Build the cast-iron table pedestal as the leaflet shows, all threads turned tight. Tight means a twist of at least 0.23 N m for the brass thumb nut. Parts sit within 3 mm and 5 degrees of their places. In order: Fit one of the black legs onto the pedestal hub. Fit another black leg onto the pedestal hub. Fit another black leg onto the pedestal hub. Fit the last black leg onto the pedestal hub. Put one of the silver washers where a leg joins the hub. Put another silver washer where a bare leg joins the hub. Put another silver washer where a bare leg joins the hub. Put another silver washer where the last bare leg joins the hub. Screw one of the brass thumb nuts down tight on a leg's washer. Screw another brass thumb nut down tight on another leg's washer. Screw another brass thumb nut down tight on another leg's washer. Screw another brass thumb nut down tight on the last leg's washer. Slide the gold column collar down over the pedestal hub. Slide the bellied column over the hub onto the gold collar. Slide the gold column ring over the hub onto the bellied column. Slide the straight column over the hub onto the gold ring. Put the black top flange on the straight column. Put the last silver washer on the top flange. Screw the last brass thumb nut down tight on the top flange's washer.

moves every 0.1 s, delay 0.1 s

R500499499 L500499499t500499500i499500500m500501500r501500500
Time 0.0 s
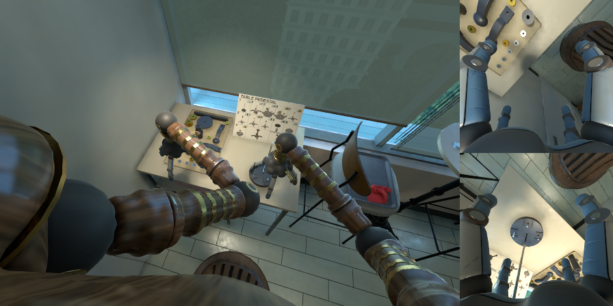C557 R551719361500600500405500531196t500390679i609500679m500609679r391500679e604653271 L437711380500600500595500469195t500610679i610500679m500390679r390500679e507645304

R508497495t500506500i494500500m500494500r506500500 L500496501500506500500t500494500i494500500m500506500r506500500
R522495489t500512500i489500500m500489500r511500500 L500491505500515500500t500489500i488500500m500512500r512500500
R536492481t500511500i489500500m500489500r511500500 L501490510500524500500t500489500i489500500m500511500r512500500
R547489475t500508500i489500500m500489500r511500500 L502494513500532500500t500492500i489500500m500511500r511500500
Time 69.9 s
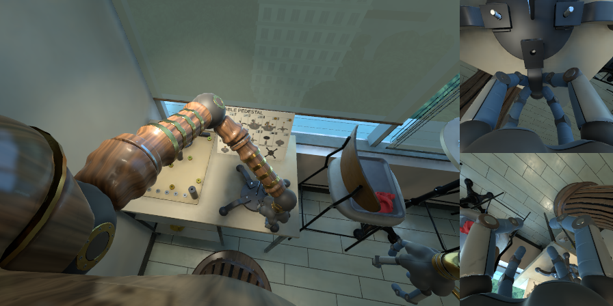C557 R636690259500600500405500531080t500450679i550500679m500550679r450500679e653571169 L547740319499600509539492592029t500526677i523493677m505477677r476506676e480606360

L499498500499501499500t503480488
L499498500498501499500t503480488
L498500500498500499500t503480488
L499504500t503480488
L498508500499500499500t503480488
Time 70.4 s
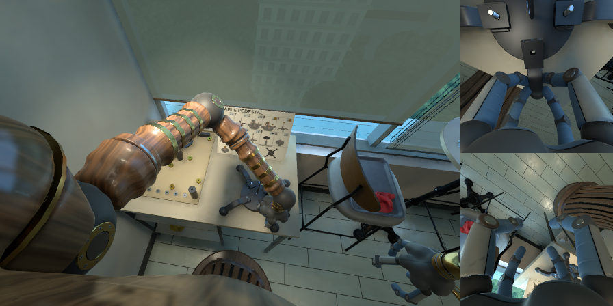C557 R636690259500600500405500531080t500450679i550500679m500550679r450500679e653571169 L547741320500600506540494592029t500526677i523493677m505477677r476506676e478606361

L498511499t503480489i475523484m479525483
L498515500500500500500t500482491i475508485m495526484r524495486
L498517499502500501500
L497517499502500501500
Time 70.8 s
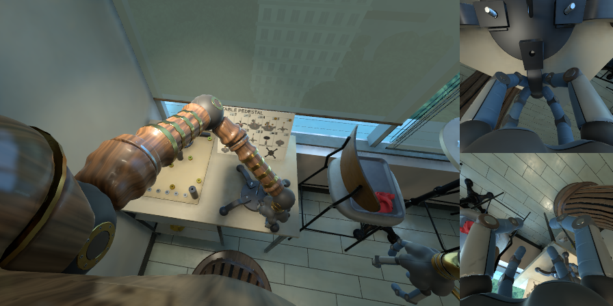C557 R637691260500600500405500531080t500450679i550500679m500550679r450500679e654571170 L548742320501600507540494592028t500525676i523491675m506477676r477506675e479608361

hold
L496511501t500483491i477510488m491522488r518490490
L496511501500499500500
hold
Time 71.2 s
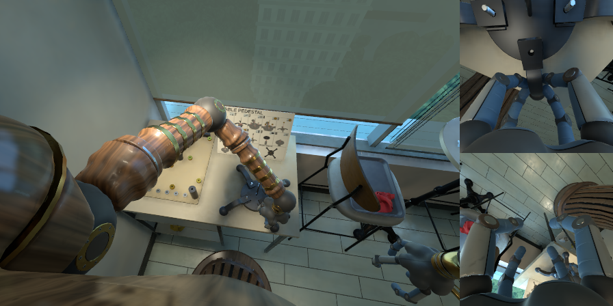C557 R637691260500600500405500531080t500450679i550500679m500550679r450500679e654571170 L548744320500600509540492591026t500525676i521489674m509479674r481510673e480609360

hold
L496513501t500491496i488504495m496512495r509496496
Lt500499500i499500500m500501500r501500500
Lt500501500i501500500m500499500r499500500
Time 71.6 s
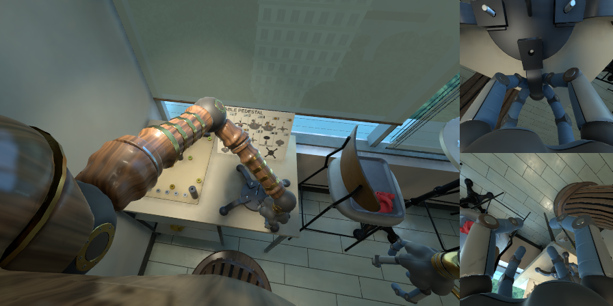C557 R637691260500600500405500531080t500450679i550500679m500550679r450500679e654571170 L548744320500600509540492591026t500525676i521489674m509479674r481510673e481609360

Lt500502500i501501500m500499500r497498501
Lt500502499i501501499m500499499r497498500
Lt500503500i502500499m500498499r497498500
Lt500508501i510504502m496489502r488496503
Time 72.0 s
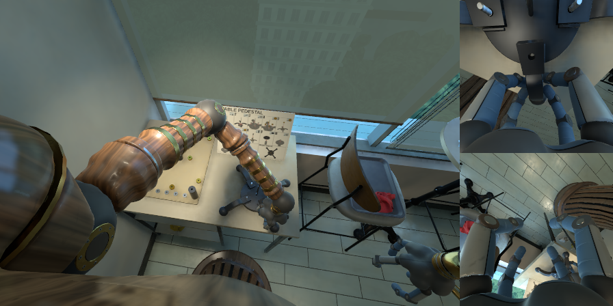C557 R636690259500600500405500531080t500450679i550500679m500550679r450500679e653571169 L547747320499600509539492592031t500527676i523489674m509477675r479511673e480611358

Lt500509502i512507504m493486504r483495505
Lt500507502i511508504m493489504r484491505
Lt500504501i507506502m496494502r492493503
L499499499501500501500i504504501m498497501r498496501
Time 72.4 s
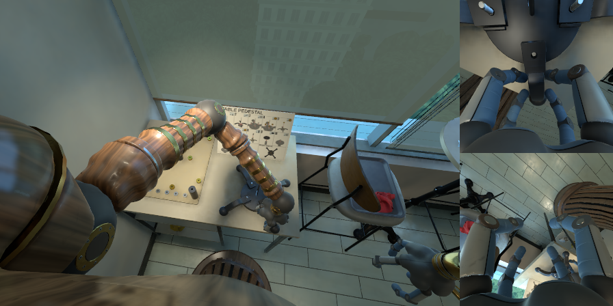C557 R637690259500600500405500531080t500450679i550500679m500550679r450500679e653571169 L547747320500600509539492592052t500536678i534496677m503464678r463505677e480611358

L499498498503499502500
L500498497504498503500m499499500r501499500
L500498496505498503500m499499500
L500497497505498503500
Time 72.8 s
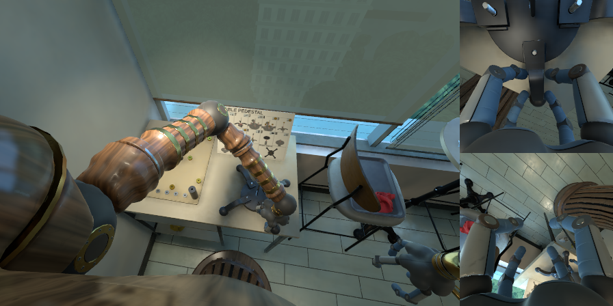C557 R637690259500600500405500531080t500450679i550500679m500550679r450500679e653571169 L547747319497599512538490592057t500538678i538500678m501462679r461501678e483611357

L500497497505499503500i501500500
L500498498505499503500
L499498497505498503500
L499498498
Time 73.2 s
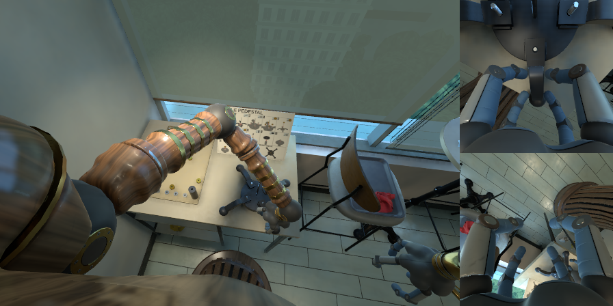C557 R636690259500600500405500531080t500450679i550500679m500550679r450500679e653571169 L547746319492598519537485592057t500538678i538500678m500461679r462500678e488611354

hold
L499499499501500500500
hold
hold
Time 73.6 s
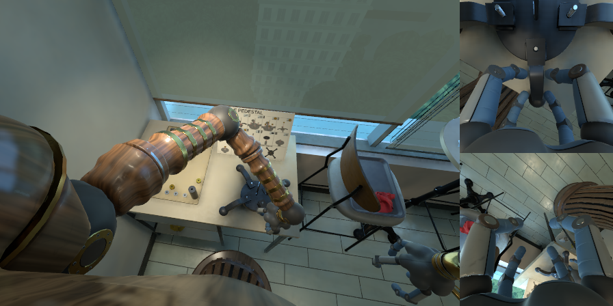C557 R636690259500600500405500531080t500450679i550500679m500550679r450500679e653571169 L547745318490597522536483592057t500538678i538500678m500461679r462500678e490611353

Lt500495500i496500500m500505500r505500500
Lt500490500i490500500m500511500r510500500
Lt500489500i489500500m500511500r511500500
Lt500492500i489500500m500512500r499500500
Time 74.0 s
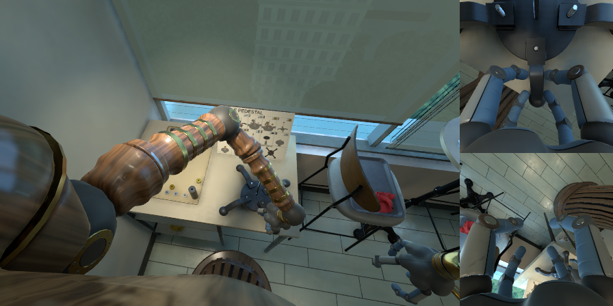C557 R636690259500600500405500531080t500450679i550500679m500550679r450500679e653571169 L548745318490597522536483592048t500533679i535500679m500466679r465500679e491612353

Lt500497499i495501498m500505498r506500498
Lt500489494i484502491m499516491r518499491
Lt500481488i474503484m498526483r530499484
Lt500480488m497525485
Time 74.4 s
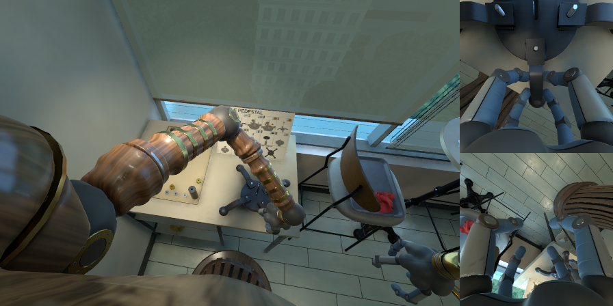C557 R636690259500600500405500531080t500450679i550500679m500550679r450500679e653571169 L547745318490597522536483592038t500530679i529498679m502472679r470502678e491612353

Lt500485492i481505490m495519490r517495492
Lt500484491i478507488m493521488r517492491
Lt500482490i475508486m493524486r520492489
Lt500480489i474509485m493526485r521491488
L498497499499500500500
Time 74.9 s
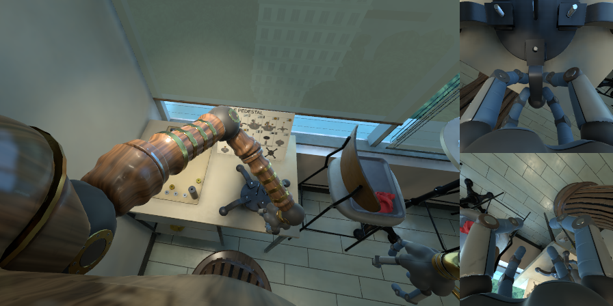C557 R636690259500600500405500531080t500450679i550500679m500550679r450500679e653571169 L547746318490597522536483592034t500527678i527496677m504474677r476504676e490612352

L498495499497501499500i474510485m492526485r521490488
L498494499496501498500i474511485
L498493499496501498500
L498493499496501499500i474512485m491526485r521488489
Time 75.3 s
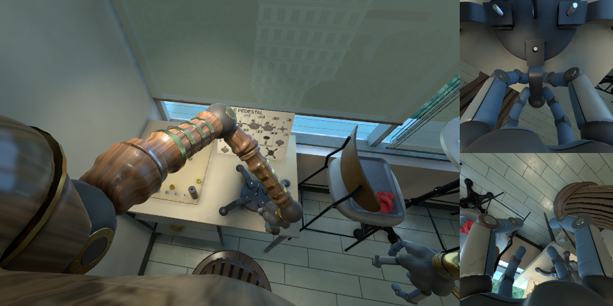C557 R636690259500600500405500531080t500450679i550500679m500550679r450500679e653571169 L547745318492598518538486592034t500527678i527496677m504474677r476504676e488611354

L498494499496501499500
L498495499497500499500i474513484r521487488
hold
Lt501481489i474515484m490526484r521487488
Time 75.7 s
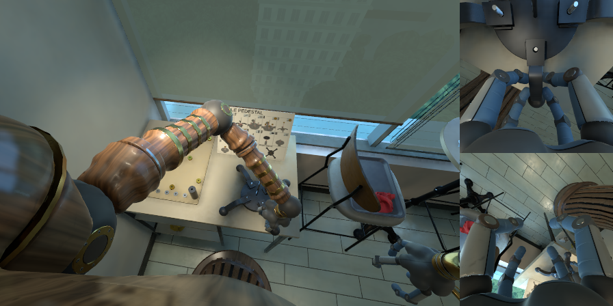C557 R636690259500600500405500531080t500450679i550500679m500550679r450500679e653571168 L547743318493599514538490592034t500527678i527496677m504474677r475504676e485610356

hold
Lt501480489i474516484m489526484r521486488
L499498500499500500500
L500499501498499500500t501481489i474517484r521485488
L500501502e502499500
L499505501499499500500t501480489i474518484m488526484r521484488
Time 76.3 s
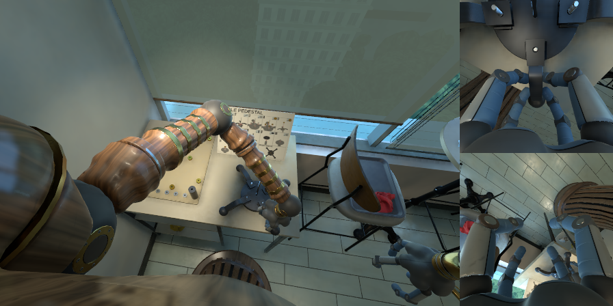C557 R636690259500600500405500531080t500450679i550500679m500550679r450500679e653571169 L547744318493599512538491592034t500527678i527497677m504474677r475504676e484610357

L499507500500500501500
L499504499502500501500t501480489i474519484m487526484r521483488
L499500499503500501500
L499498499502500500500t501480489r520482488
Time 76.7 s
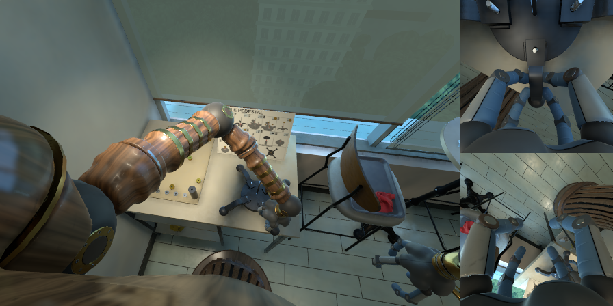C557 R636690259500600500405500531080t500450679i550500679m500550679r450500679e653571168 L547747319491599513537491592034t500527678i527497677m503474677r475504676e486611355

L499498499t501480489m486526484r520481488
Lt501480489
Lt501480489
L499500499t501490495i485508493m496514493r511492495
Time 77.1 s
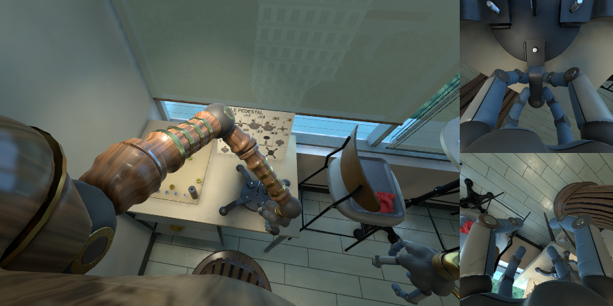C557 R636690259500600500405500531080t500450679i550500679m500550679r450500679e653571169 L547747319491599514537490592034t500527678i527497677m503474677r475503676e487611355

Lt500501500i499500500m500501500r501500500
Li501500500m500499500r499500500
Lt500501500i501501500m499498500r498499500
Lt500501500i501501500m498498500r497498500
Lt500502500i502501500m498497500r497498500
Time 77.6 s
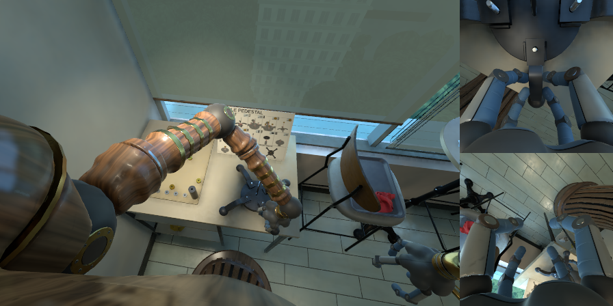C557 R636690259500600500405500531080t500450679i550500679m500550679r450500679e653571169 L547747319491599514538490592038t500530678i529496678m505472677r474505677e487611355

Lt500509500i509503500m497490500r489497501
Lt500511501i512504501m496488501r486496502
Lt500507500i508503501m497492501r490497502
Lt500502500r496499501
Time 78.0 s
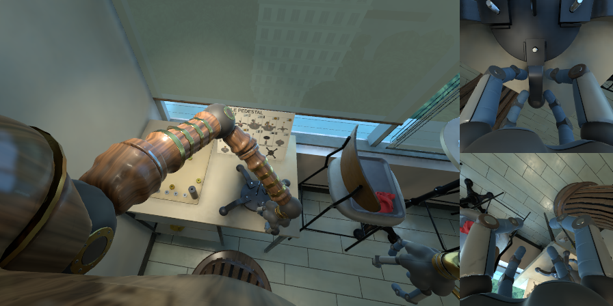C557 R636690259500600500405500531080t500450679i550500679m500550679r450500679e653571169 L547747319491599514537490592058t500540679i539499678m501462678r462501678e487611355

L499494499
L499486499
L499481500
L498480500
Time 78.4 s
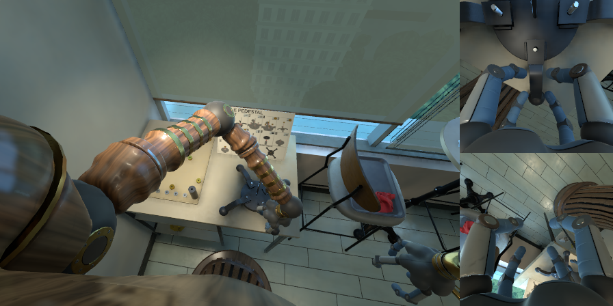C557 R636690259500600500405500531080t500450679i550500679m500550679r450500679e653571169 L547743319491599514538490592060t500540678i540500679m500460678r460500679e487610356

L498485499
L499493500
L499498499
hold
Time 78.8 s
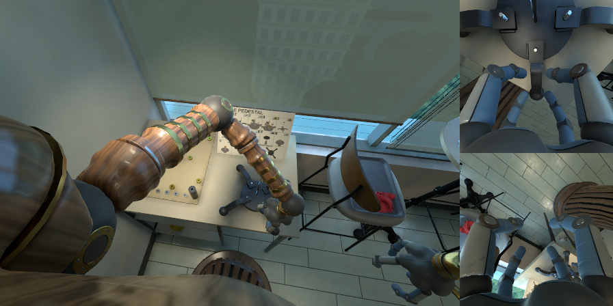C557 R636690259500600500405500531080t500450679i550500679m500550679r450500679e653571169 L547738319491599514537490592060t500540678i540500679m500460678r460500679e486606358

hold
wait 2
R498496499e501497502 L498496500e504495499
R498490499e501491502 L499490500e504489499
R499483499e501484502 L499483499e503484499
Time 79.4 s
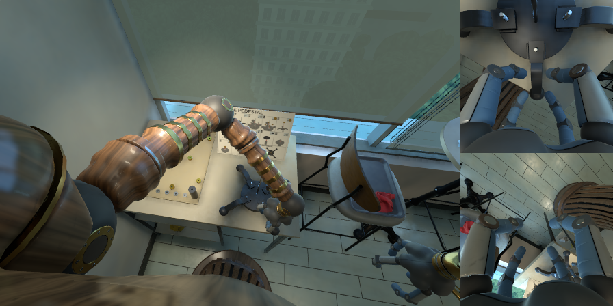C557 R636690259500600500405500531080t500450679i550500679m500550679r450500679e653571169 L547738319491599514538490592060t500540678i540500679m500460678r460500679e486606358

R499478499e501480502 L499478499e501481500
R498475499e501478501 L498475499e501479500
R498475500e501478501 L498476499e501479500
R499478500e501480502 L499479500e502480499
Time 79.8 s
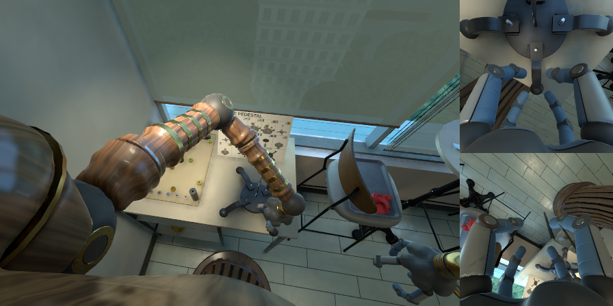C557 R636689259500600500405500531080t500450679i550500679m500550679r450500679e653570169 L547737319491599514537490592060t500540678i540500679m500460678r460500679e486605358

R499480499e501481502 L499480500e502481499
R498481499e501482502 L499481499e502482499
R498482499e501483502 L499482499e502483498
R498479499e501481502 L498480499e501481499
